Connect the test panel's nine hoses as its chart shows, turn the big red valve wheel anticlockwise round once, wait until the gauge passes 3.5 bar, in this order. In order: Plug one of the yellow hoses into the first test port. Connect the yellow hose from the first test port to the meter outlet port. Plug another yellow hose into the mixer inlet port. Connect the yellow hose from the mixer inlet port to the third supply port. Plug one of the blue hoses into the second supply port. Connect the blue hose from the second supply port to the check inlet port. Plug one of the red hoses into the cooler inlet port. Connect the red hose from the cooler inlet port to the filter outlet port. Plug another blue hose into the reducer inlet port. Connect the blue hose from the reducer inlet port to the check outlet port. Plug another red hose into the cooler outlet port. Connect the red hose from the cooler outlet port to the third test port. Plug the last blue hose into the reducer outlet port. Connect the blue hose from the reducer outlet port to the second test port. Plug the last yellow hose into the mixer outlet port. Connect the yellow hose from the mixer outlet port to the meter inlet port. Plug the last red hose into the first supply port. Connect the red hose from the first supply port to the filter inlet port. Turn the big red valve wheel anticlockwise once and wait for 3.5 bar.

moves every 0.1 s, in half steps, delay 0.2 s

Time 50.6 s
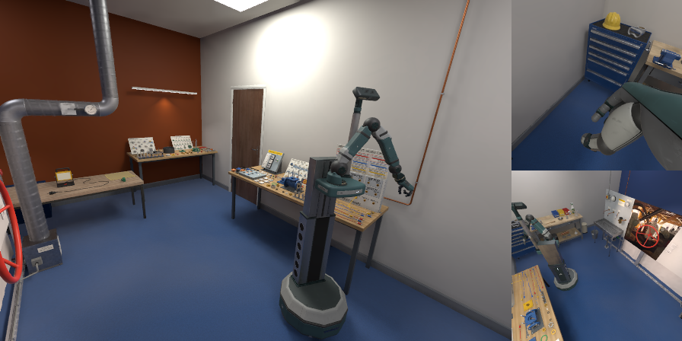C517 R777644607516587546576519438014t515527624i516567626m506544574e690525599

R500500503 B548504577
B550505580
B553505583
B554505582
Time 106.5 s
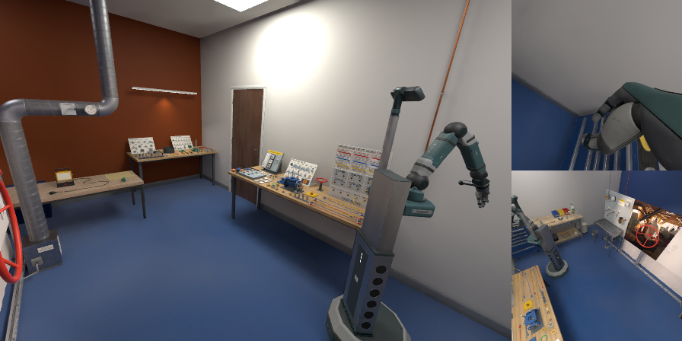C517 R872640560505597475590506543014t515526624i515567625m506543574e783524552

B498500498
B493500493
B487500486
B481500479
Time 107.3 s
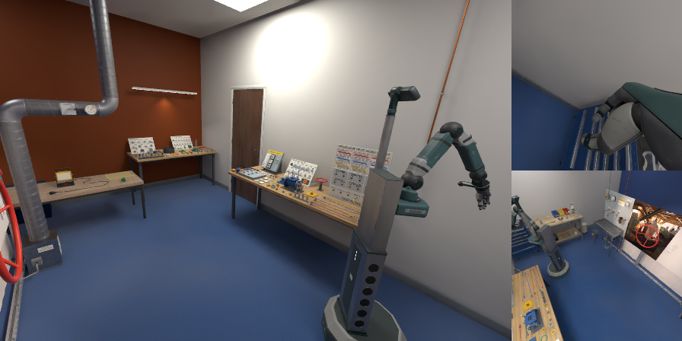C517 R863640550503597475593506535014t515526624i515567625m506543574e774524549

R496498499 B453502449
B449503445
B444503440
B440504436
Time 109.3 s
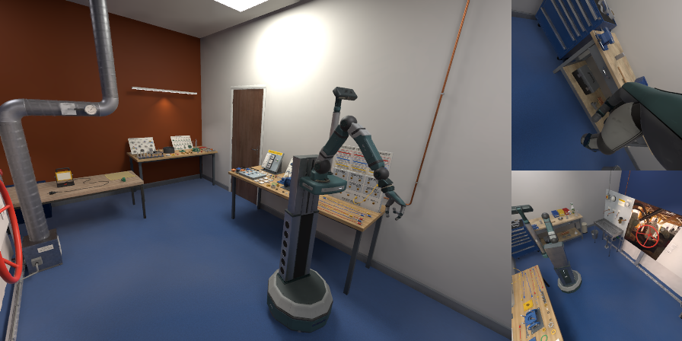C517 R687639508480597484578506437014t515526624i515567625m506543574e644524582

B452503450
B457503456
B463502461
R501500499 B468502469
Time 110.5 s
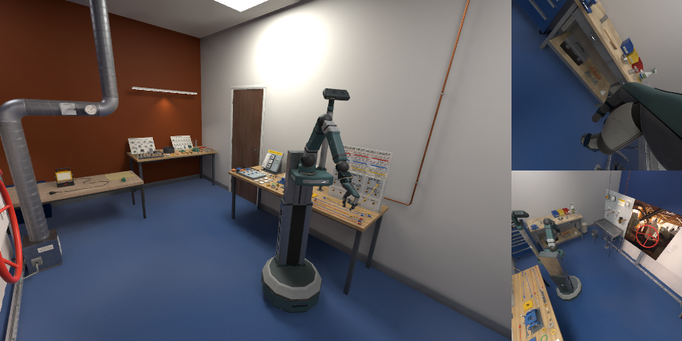C517 R641639530476597491557506418014t515526624i515567625m506543574e618524618

B503501520
R501500501 B504501527
B505501533
B506501540
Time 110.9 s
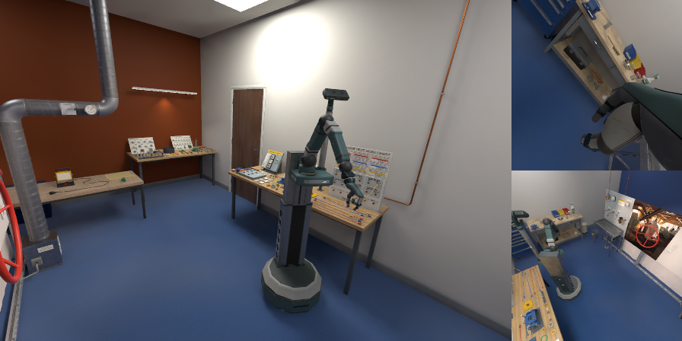C517 R649639531477597489561506421014t515526624i515567625m506543574e620524617

B507501545
B507501550
R501500499 B508501554
B508501560
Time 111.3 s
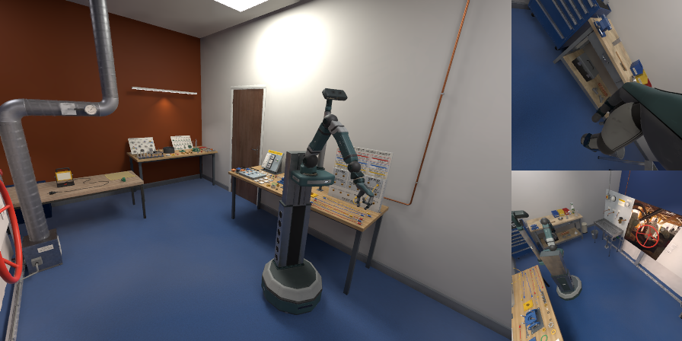C517 R667640535478597487571506430014t515526624i515567625m506543574e627524617

R501500501 B509501564
B509502568
B510502571
B510502574
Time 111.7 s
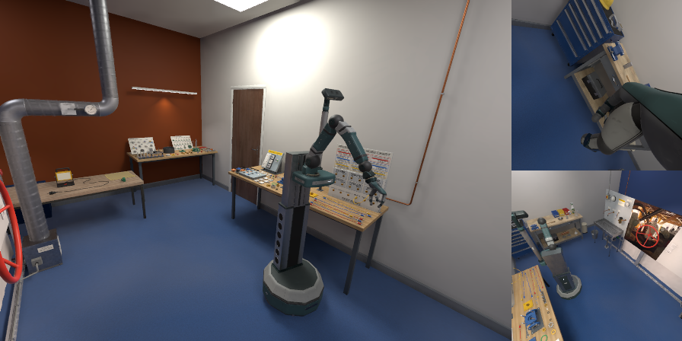C517 R692640545481597483583506445014t515526624i515567625m506543574e637524617

B510502576
R501500501 B510502579
R501500501500498500500 B511502581
B511502582
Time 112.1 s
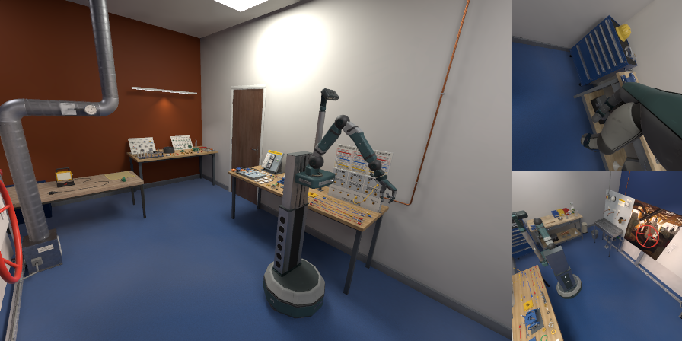C517 R720640564486597479594506466014t515526624i515567625m506543574e649524621

R500500500500500500500 B511502583
B511502583
B511502583
B510503582
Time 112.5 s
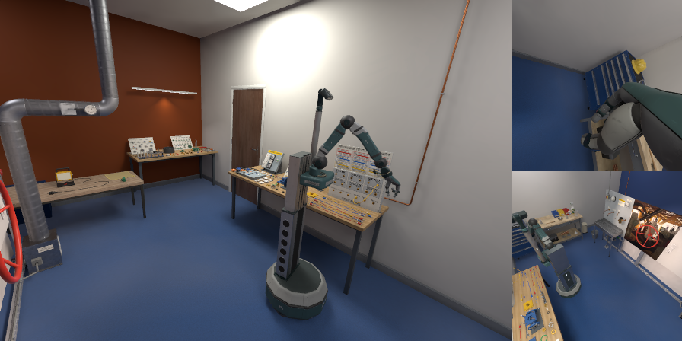C517 R744640590492597476599506491014t515526624i515567625m506543574e661524627

B510503582
B510503579
B510503576
B510503574
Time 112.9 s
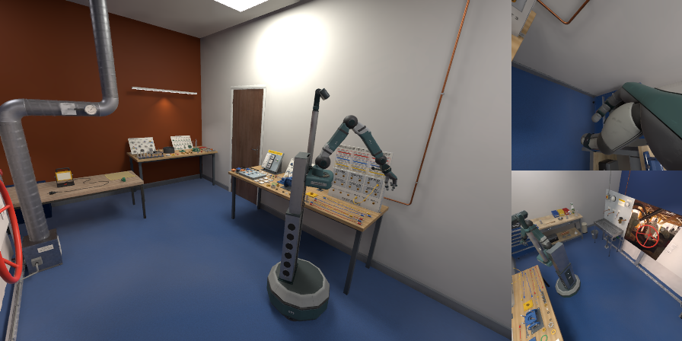C517 R760640622498597474598506516014t515526624i515567625m506543574e670524637

B510503571
B509503567
B508503563
B508503559
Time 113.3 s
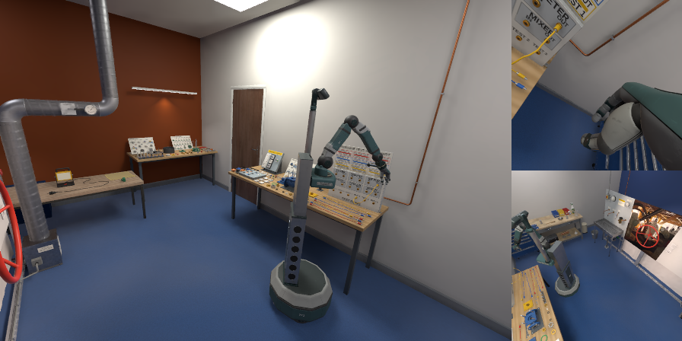C517 R767640653504597475592506538014t515526624i515567625m506543574e676524648

B508503554
B507503549
R501500499 B506502543
B505502538
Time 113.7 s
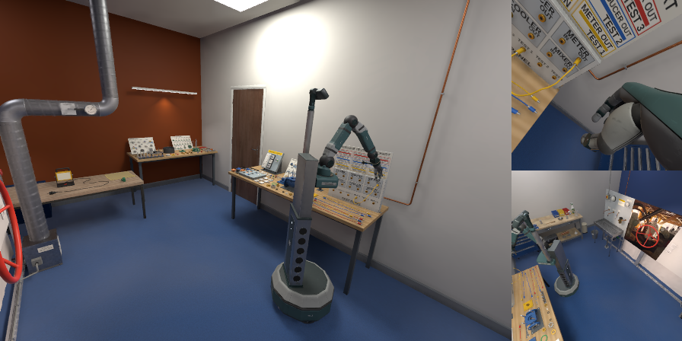C517 R768640678508597476584506554014t515526624i515567625m506543574e680524657

B504502533
B503502528
B502502522
B501502516
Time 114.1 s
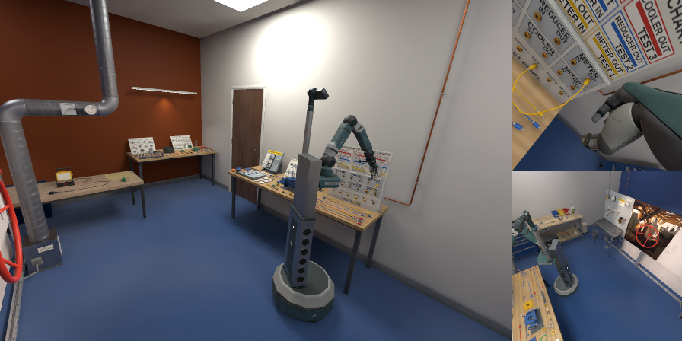C517 R766640693511597477578506563014t515526624i515567625m506543574e681524663

R500500497 B500502510
hold
hold
R494514497 B500500500
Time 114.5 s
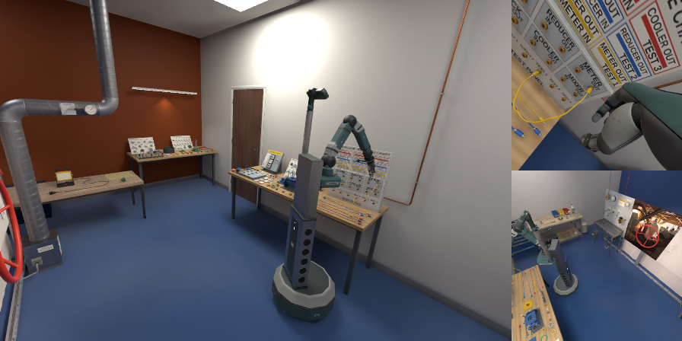C517 R766640698512597477575506566014t515526624i515567625m506543574e682524666

R490530493
R486546489501502499500
R477562483
R469580481501504499500
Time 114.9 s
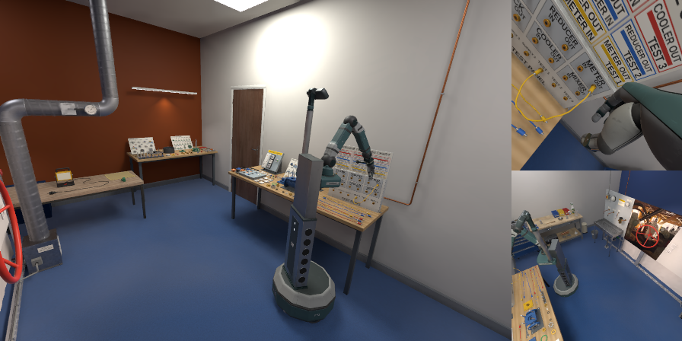C517 R765644697512597477575506565014t515526624i515567625m506543574e683525666

R466594478503504497500
R464602477503504497500
R461606474501504499500
R464608474501504499500
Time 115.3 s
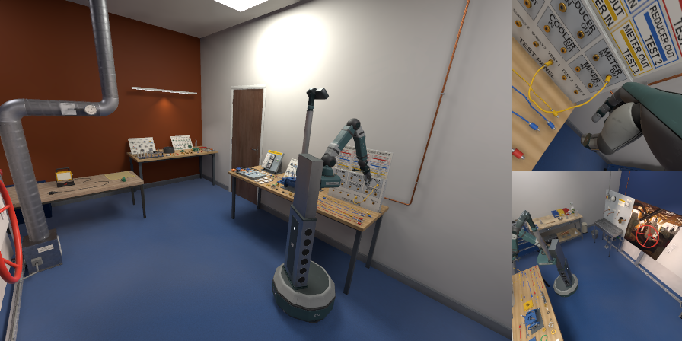C517 R758662693513597478577504563014t515526624i515567625m506543574e691530669

R468608478503504497500
R476610485
R483612489501502499500
R491614494
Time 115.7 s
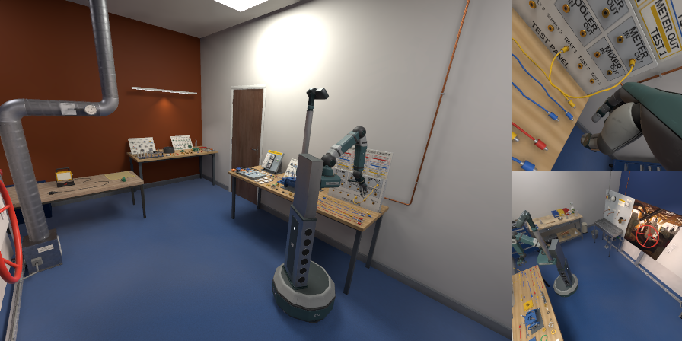C517 R750686688513597479579502561014t515526624i515567625m506543574e707544673

R499612499
R504610504
R514604514500498500500
R542574540500494500500
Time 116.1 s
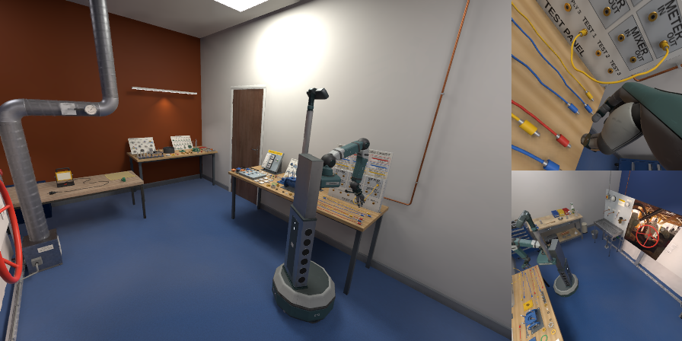C517 R749711687513597479580502560014t515526624i515567625m506543574e722568678

R568542562500490500500
R576520571500490500500
R575510569501492499500
R562506560501494499500
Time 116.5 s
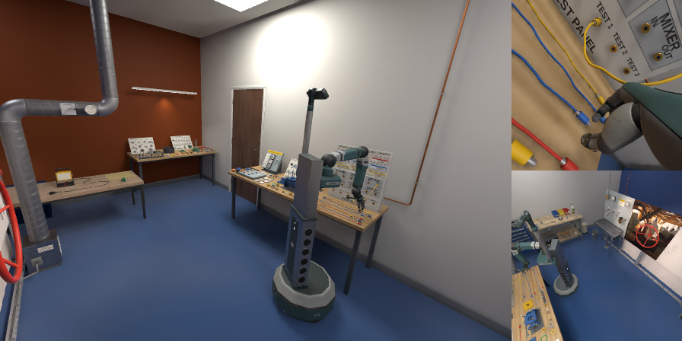C517 R762726698514597480576503565014t515526624i515567625m506543574e725586684

R549506547501494499500
R533504535
R522500524
R512500511500498500500
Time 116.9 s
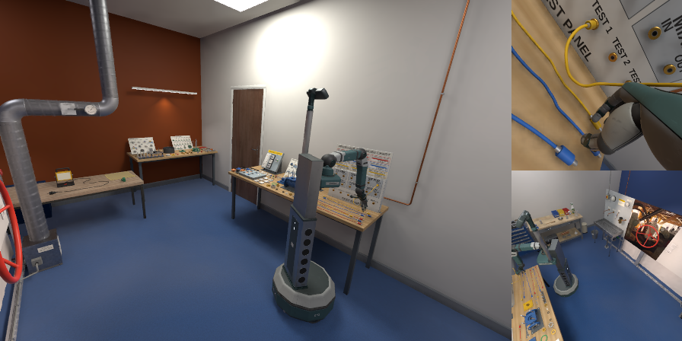C517 R772728708515597480574502568014t515526624i515567625m506543574e725590687

R503500503
hold
hold
R511506500500502500500
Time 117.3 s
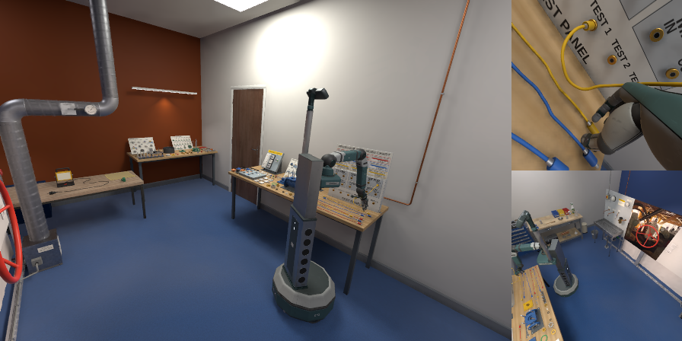C517 R774728710516597481573502568014t515526624i515567625m506543574e724591688

R527512498
R538516495500504500500
R541520495500504500500
R534524497501504499500
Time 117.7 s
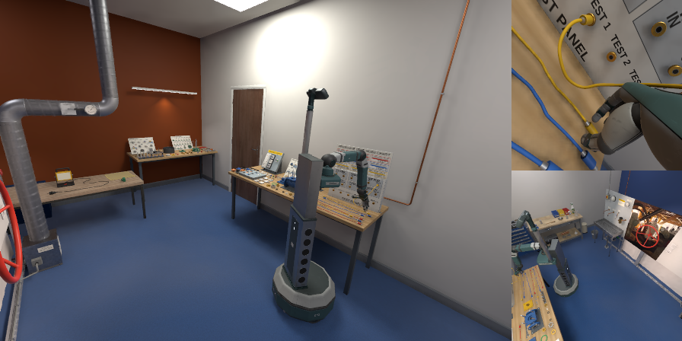C517 R778730710515597480574502567014t515526624i515567625m506543574e725593687

R523528497
R513524498
R503516500500500500500
R500508500
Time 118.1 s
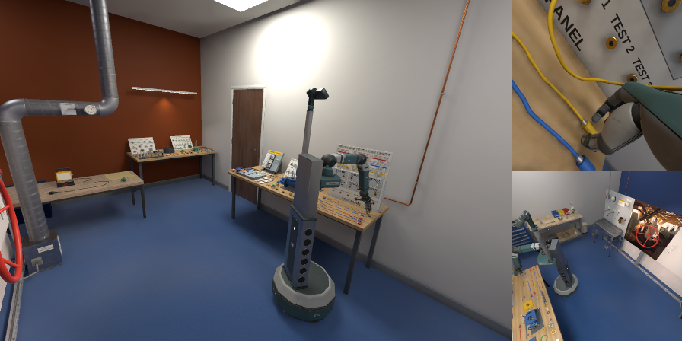C517 R785736710515597480576502566014t515526624i515567625m506543574e726602685

hold
hold
Rt500505500i500497501
R501500501
Rt500505500i500496500
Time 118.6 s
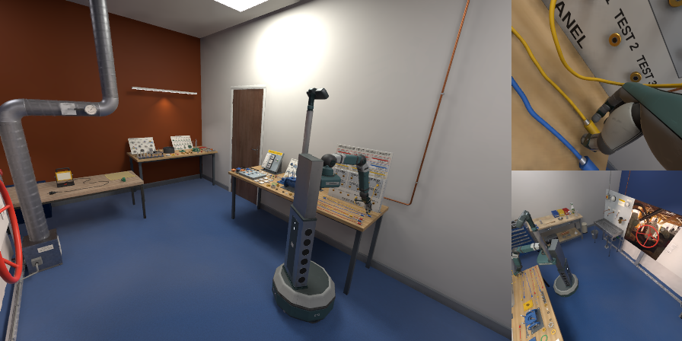C517 R785737710515597480576502565013t515526624i515566625m506543574e726603685

Rt500504500i501493500
Rt500504500i501493500
Rt500505500i501494500
Rt500503499i501494498
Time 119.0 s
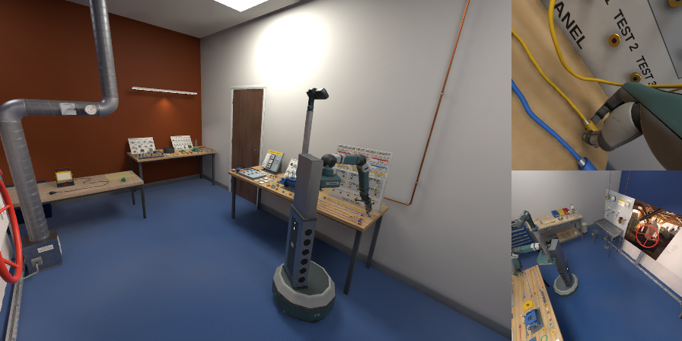C517 R785736710515597480576501566005t515532625i515561626m506543574e726603685

R500500497t501512496i502486495m500500498
R500498497t502519493i504479492m500500497
R500490500m500500497
R500478500t501513496i502487496m500500497
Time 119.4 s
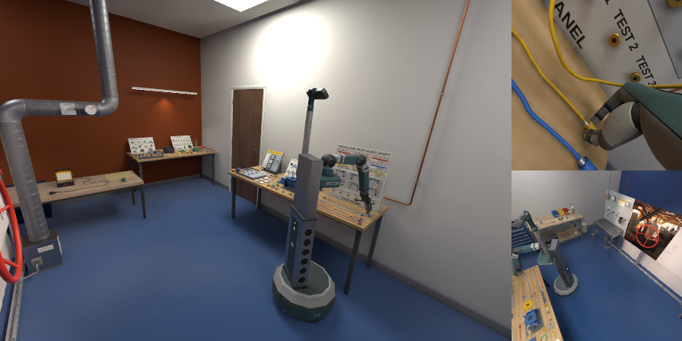C517 R785736710515597480576502565003t515533624i516559626m506543573e726603685

R500470500t501511497i500489496m500500497
R500466500m500500497
R503464500t501511497m500500497
R500476500i501489497m500500497
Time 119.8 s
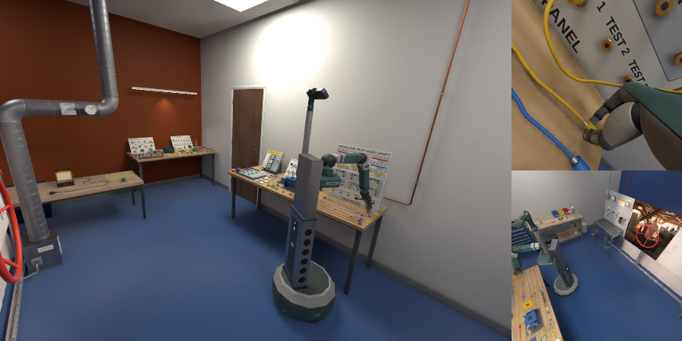C517 R785731710515597480576502566003t515533625i517558626m507543569e726599685

hold
Rm500500497
hold
hold
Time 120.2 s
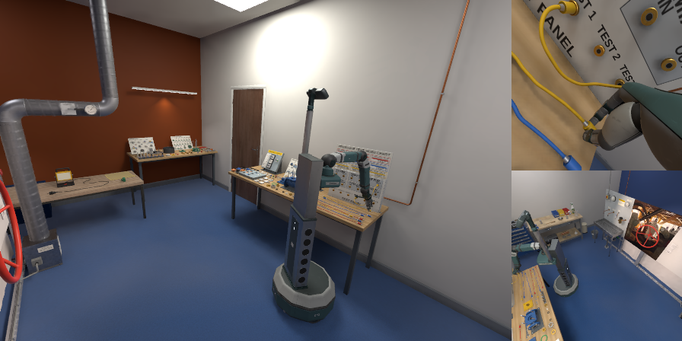C517 R785727710515597480576502566003t515533625i516558626m507544566e726594685

R490498490m500501498
R477496478500502500500
R463494464500504500500
R450494454500506500500
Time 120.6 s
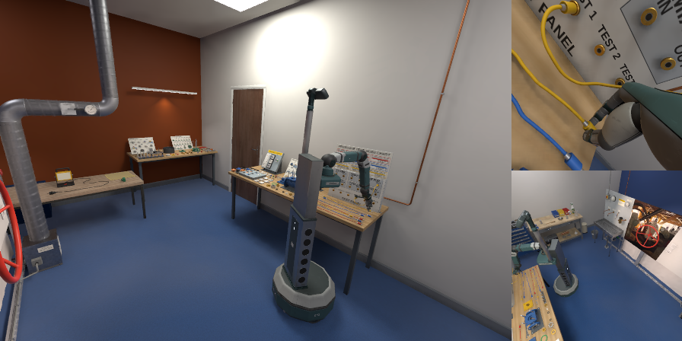C517 R784727708515597480576502565003t515533625i516558626m507544564e726594685

R435492440500506500500
R424492429499508501500t501514496i502487495
R418490424500510500500t501516495i502485494
R415488427500510500500t502517495i503483494
